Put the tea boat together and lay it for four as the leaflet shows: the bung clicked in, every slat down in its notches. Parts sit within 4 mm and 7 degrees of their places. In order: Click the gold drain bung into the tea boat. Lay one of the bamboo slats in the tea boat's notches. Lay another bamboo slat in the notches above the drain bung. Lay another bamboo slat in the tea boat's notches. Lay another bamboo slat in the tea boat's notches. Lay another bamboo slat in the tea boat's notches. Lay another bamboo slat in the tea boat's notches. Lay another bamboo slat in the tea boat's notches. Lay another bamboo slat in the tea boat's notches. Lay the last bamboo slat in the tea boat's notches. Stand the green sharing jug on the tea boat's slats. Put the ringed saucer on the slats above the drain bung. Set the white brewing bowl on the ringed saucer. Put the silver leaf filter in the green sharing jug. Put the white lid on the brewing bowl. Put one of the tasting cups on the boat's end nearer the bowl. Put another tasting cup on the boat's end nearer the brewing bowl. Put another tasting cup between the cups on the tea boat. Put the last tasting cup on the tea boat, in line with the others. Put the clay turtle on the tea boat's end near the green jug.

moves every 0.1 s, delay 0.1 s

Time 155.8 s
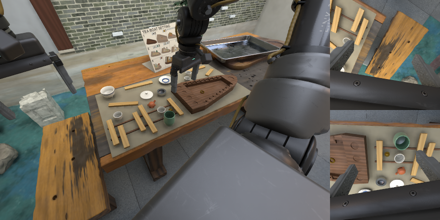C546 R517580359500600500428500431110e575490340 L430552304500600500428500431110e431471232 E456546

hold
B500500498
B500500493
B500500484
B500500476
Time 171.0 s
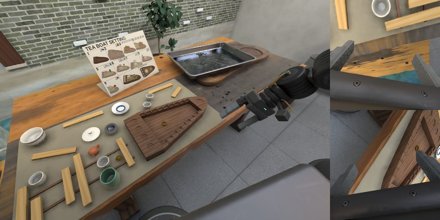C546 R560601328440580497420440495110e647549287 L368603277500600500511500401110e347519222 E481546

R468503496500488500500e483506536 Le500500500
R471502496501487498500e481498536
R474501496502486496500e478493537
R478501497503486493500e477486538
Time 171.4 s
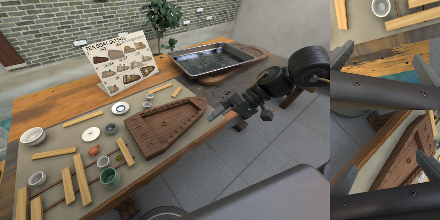C546 R547602327442581487422441482110e641552300 L368603277500600500511500401110e347519222 E481546

R484501497504487492500e476482532
R488500499505488491500e476477529
R493499500505488490500e475474526
R498499502505490488500e476471523
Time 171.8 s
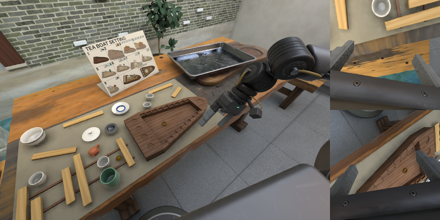C546 R541603326454587483420451465110e632546313 L368603277500600500511500401110e347519222 E482546

R502497503506491488500e477468517
R505496505506492488500e479466513
R508495506506493488500e480466509
R510494507506495488500e481466506
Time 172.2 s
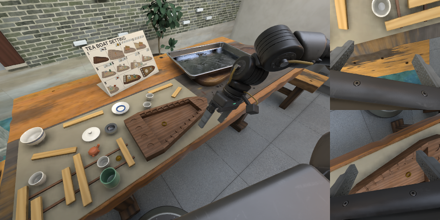C546 R543602328471595485419468452110e623534321 L368603277500600500511500401110e347519222 E482546

R512493507506496489500e484469502
R513492507506497489500e485471501
R513492507506498490500e486473499
R512492507505498491500e487475498
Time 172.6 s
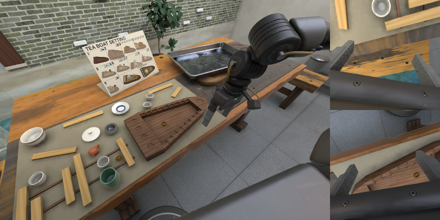C546 R547599331486599492418484445110e617521322 L368603277500600500511500401110e347519222 E481546

R511492507505499492500e489478497
R510493506504499493500e491482497
R509494504503500495500e493485496
R507495503502500496500e495488497
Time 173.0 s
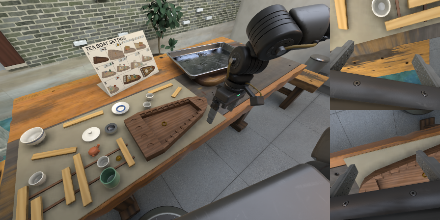C546 R551596333496600498418495444110e612513321 L368603277500600500511500401110e347519222 E481546

R505496502502500497500e496492498
R503498502e497496499
R501499501
hold
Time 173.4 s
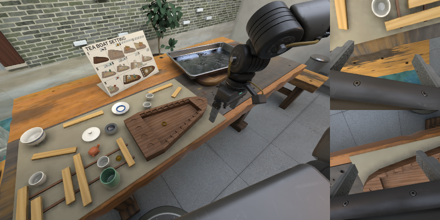C546 R553595334500600500418500443110e611509320 L368603277500600500511500401110e347519222 E481546

hold
R490502497500495500460
R478504494500490500460
R465506491500485500460
R458507489500482500460
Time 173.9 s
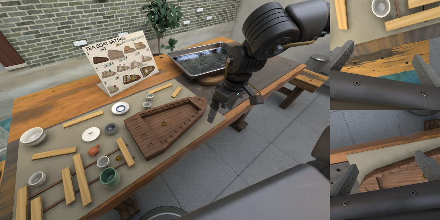C546 R549595333500600500421500438099e607508322 L368603277500600500511500401110e347519222 E481546

R455508487500480500460
R455508487500480500462e450491518
R455508488500480500500e449493516
R455507488500480501500e449495513
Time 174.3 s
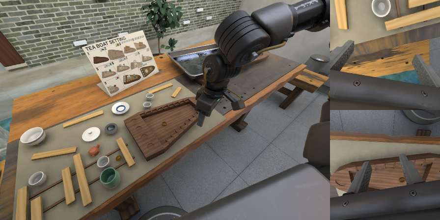C546 R533598328501600500439501420046e589505330 L368603277500600500511500401110e347519222 E482546

R454508488499480501500e449499512
R454508488499480501500
R455508488500480500500
R455507488500480500500
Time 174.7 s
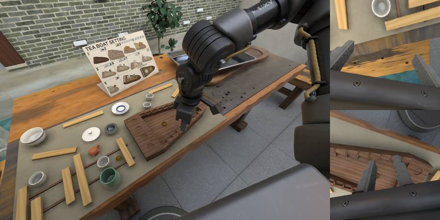C546 R517601324500600500460500408032e569504335 L368603277500600500511500401110e347519222 E482546

R454508488500480501500
R454508488500480501500e451504499
R455508488500480501500e452503495
R455508488500480500500
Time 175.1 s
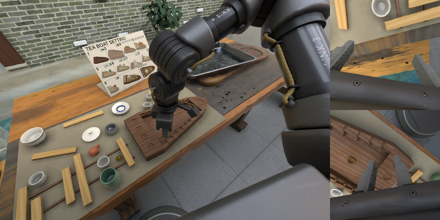C546 R497605319500600500489500401032e549506336 L368603277500600500511500401110e347519222 E482546

R455508488500480500500
R455507488500480501500
R455508488500480501500
R456508488500480501500e457506485
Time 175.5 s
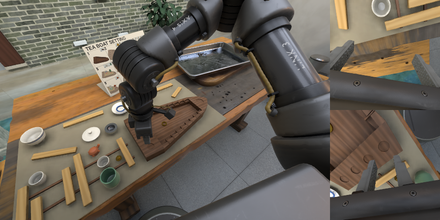C546 R479608314501600500517500401032e530508333 L368603277500600500511500401110e347519222 E481546

R456508488500480500500
R455509488500480500500
R457516488500481501500
R461524490500483501500
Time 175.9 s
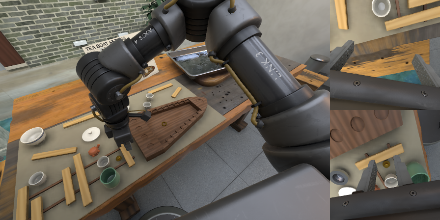C546 R462611310501600499543499410032e513511326 L368603277500600500511500401110e347519222 E481546

R476529494501489501500
R490529498
R499520500
hold
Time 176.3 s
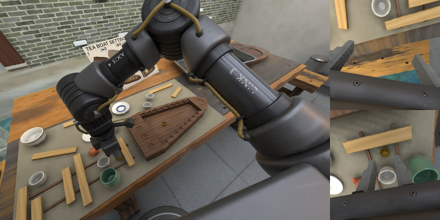C546 R451622307501600500558500418032e502519322 L368604277500600500511500401110e347519222 E482546

hold
R501499500500500500500
hold
R500504500e498500498
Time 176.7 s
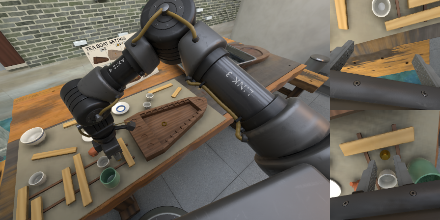C546 R451624307500600500557500418032e501521323 L368603277500600500511500401110e347519222 E481546

R499511499 L500499500
R498517499 L500498500
R498520499
R499517500
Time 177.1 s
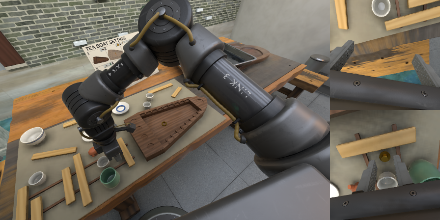C546 R450627306500600500557500418032e500523323 L368603277500600500511500401110e347519222 E481546

R501511500
R500505500e502509505 L503501501500498500500
Re503510506 L506502502500493500500
R500501500500500500468 L509502505500488500460
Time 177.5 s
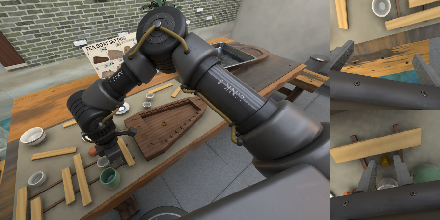C546 R450632306500600500557500418032e499527323 L369603277500600500512500401110e347519222 E481546

L512503507500483500460e504493512
L514504507500481500460
L515504507500480500460
L516504508500480499460
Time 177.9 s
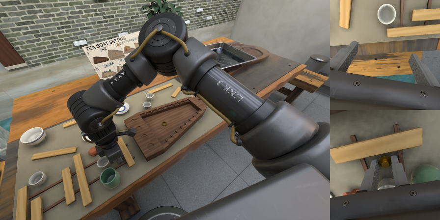C546 R450633306500600500557500418019e499529324 L373604280500600500532500405089e348517227 E482546

L515504508500480500460
R500496500 L515504508500480500500
R500487500 L515504508500480500500
R501476500 L515504508500480499500
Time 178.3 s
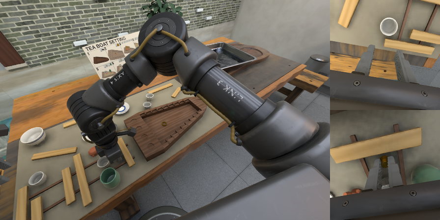C546 R450632306500600500557500418012e499529324 L379606283500600500557500418034e350516233 E482546

R501466499 L515504508500480500500
R509467507 L516504508500480500500e507496516
R523475521 L516504507500480500500e507498516
R537486534 L515504508500480500500e503505515
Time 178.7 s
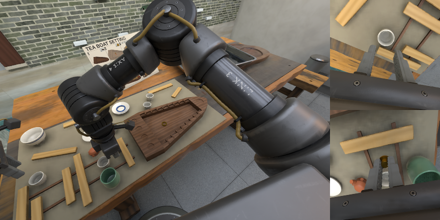C546 R450622306500600500557500418012e503521324 L384608286500600500575500434035e352515240 E481546

R543493540 L515504509500480500500e502508516
R544497541 L515504509500480500500
R544498540 L515504508500480500500
R544497539 L515504507500480500500
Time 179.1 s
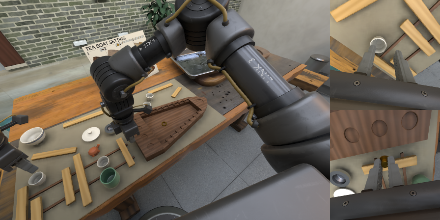C546 R466617321500600500557500418012e519517333 L390609289500600499591500459035e354517246 E481546

R545498540e546495514 L515504507500479500500
R544498540e544495510 L515504508500480500500
R544499541e543496508 L515504508501480500500
R539502536 L515504508501480500500
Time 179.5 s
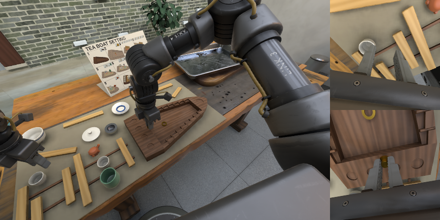C546 R484616337500600500557500418012e537515339 L396611292500600499599500486035e357517253 E481546

R532506529 L515504507500480500500
R521507518 L515504508500480500500
R510504509 L514504508500480500500
L514504508500480500500e511499516
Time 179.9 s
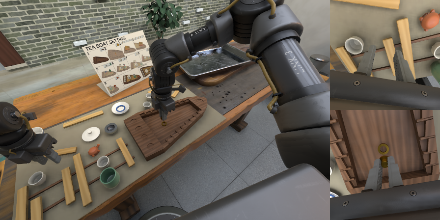C546 R496618349500600500557500418012e549517341 L402613295500600500599500514035e360517259 E481546

L514504507500480500500e511499515
L515505507500480500500e511501516
L515507507500480500500e509503515
L513512507500483500500
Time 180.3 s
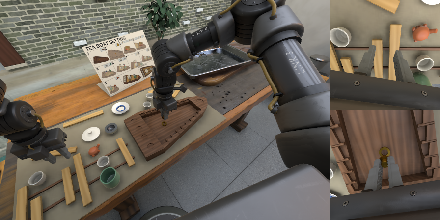C546 R497618349500600500557500418012e550517341 L408614298500600500592500540035e364518265 E482546

L510518506500487500500
L506518503500492500500
hold
hold
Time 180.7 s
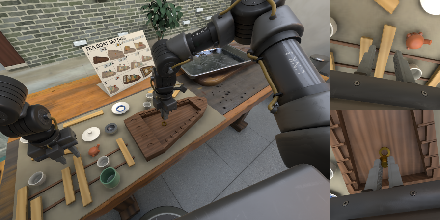C546 R497618349500600500557500418012e550517341 L412620300500600499583501556035e367522271 E481546

hold
hold
R499512500 L500500500
R499523501
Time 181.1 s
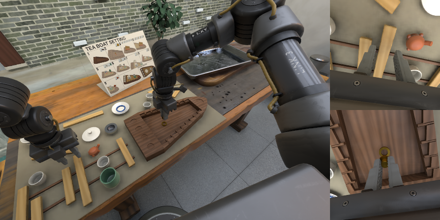C546 R497618349500600500557500418012e550517342 L412621301500600500582500557035e367522271 E481546

R500527500
R500521501
R500513500
R500507499
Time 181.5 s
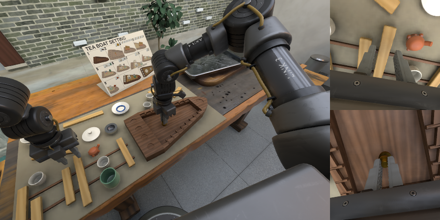C546 R497627349500600500557500418012e548523343 L412621300500600500582500557035e367522271 E482546

hold
R500502500
R501504500
R501507500
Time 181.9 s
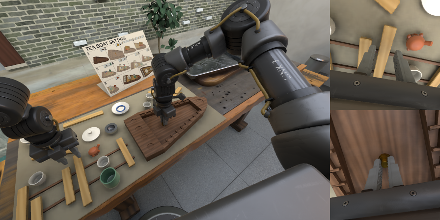C546 R497629350500600500557500418012e548525344 L412621301500600500582500557035e367522271 E481546

R501510500
R501512500
R501513500e497506501
hold
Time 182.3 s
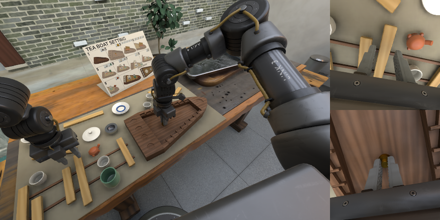C546 R497629350500600501557501418012e548526345 L412621301500600500582500557035e367522272 E481546

R500509500
R500505500499500500500
R500501500
R500497500
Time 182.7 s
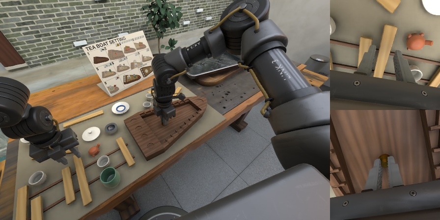C546 R497629350500600500557500418012e547524344 L412621301500600500582500557035e367522272 E481546

R500496500
hold
hold
R500498500 L503507496
R500500500500500500516 L506515494
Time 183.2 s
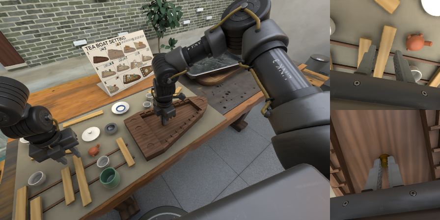C546 R497629349500600500557500418012e548524344 L412621300500600500582501557035e367522271 E481546

L505522494
L502521497
L500516499
L500509500
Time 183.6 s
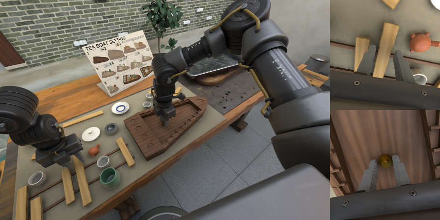C546 R497629350500600500557500418028e548524344 L413628299500600499582501557035e368527274 E481546

L501504500
R501498499 L500501500501500500481
R500487500 L500500500
R503474500500499500500 L500500500
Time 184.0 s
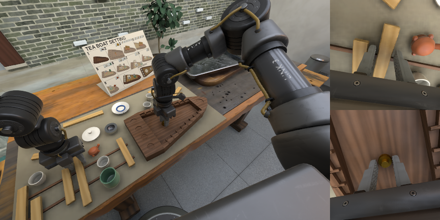C546 R497629349500600500557500418028e548524344 L413630299500600500582500557035e367529275 E481546

R518468499500494500500
R538470497500488500500
R552478497500483500500e554485494
R559484498500481500500e561492493 L501498500
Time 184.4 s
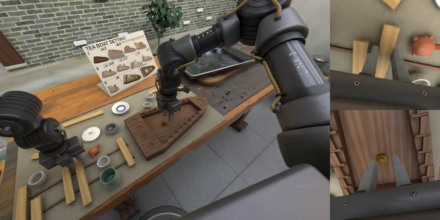C546 R504618349500600500563500423028e557517342 L414630299500600500582500557025e368529275 E482546

R560488497499480500500e564501492 L500487500
R560488497499480500500e564504488 L501473501
R560488496500480500500 L509460508
R561488496500480500500 L520456516e520467504
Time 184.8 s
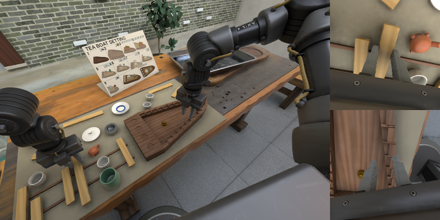C546 R526613348499600500581500442028e581516338 L414626299500600500582500557025e367526273 E481546

R560488497500481499500 L531463525e531470515
R560488498500481499500 L539474532e538479524
R560488498500480499500 L543487536e542491530
R558489497500480500500 L545496538e544499532
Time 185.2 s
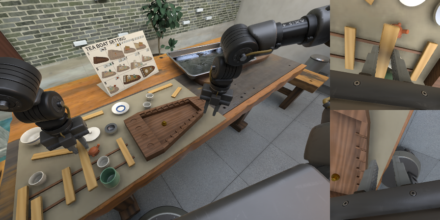C546 R547608347499600500593501462028e604516329 L422612306500600500582500557025e378515278 E481546

R550491497500483500500 L545501537e545504531
R538492498500487499500 L545503538e547505529
R522495499 L545505538
L545507538
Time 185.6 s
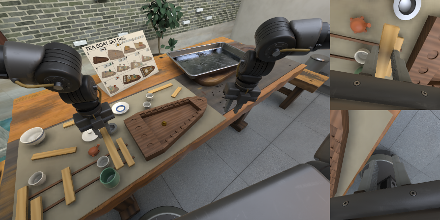C546 R570604346499600500599501489028e621520317 L441611323499600500582501557025e396515290 E481546

L544508538
L544508538
L544508537
L544509536
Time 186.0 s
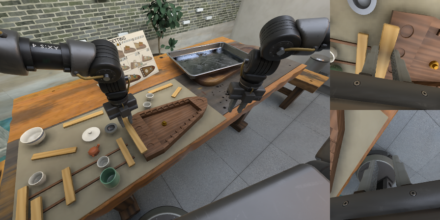C546 R572604346500600500600500490028e623520315 L457613336500600499582501557025e416520299 E482546

L536512530
L527513523
L514510513
hold
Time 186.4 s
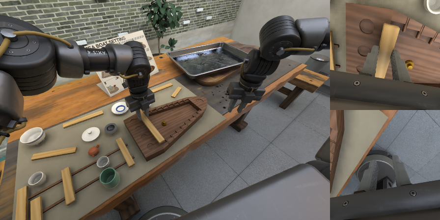C546 R572604346500600500600500490028e622520316 L474618349500600500582501557025e436527304 E481546

L499500501
hold
hold
L500505500
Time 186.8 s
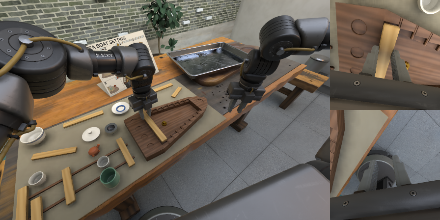C546 R572603346500600500600500490028e623520316 L475619351500600500582500557025e439528304 E481546

L499509500
L499511500
L499509500500501500500
L500507500
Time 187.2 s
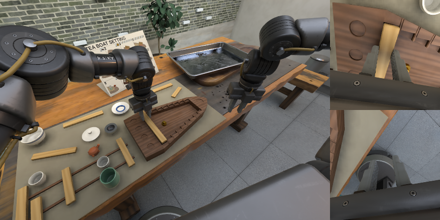C546 R572604346500600500600500490028e622520316 L475621351500600500582500557025e438530305 E481546

L500505500
L500504500
L500503500500500499510
L499501500500500500507
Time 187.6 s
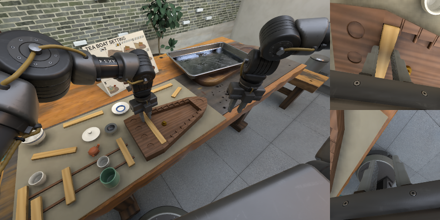C546 R572604346500600500600500490028e622520316 L475624351500600500583500556025e439532305 E481546

hold
L500500500
L500498500
L500490500
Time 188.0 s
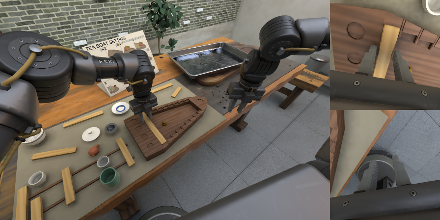C546 R572604346500600500600500490028e622520316 L475624351500600500583500556032e439532305 E481546

L497482498
L483480488e476478494
L467484477e455476492
L454488470e442478489
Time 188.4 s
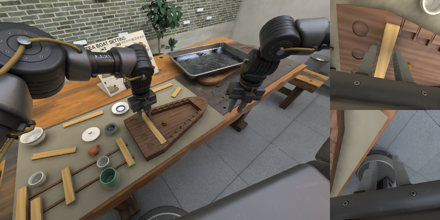C546 R572604346500600500600500490028e622520316 L474620350500600500583500556032e436528304 E482546

L451491467
L452493466
L453493467
L452494466499501500500
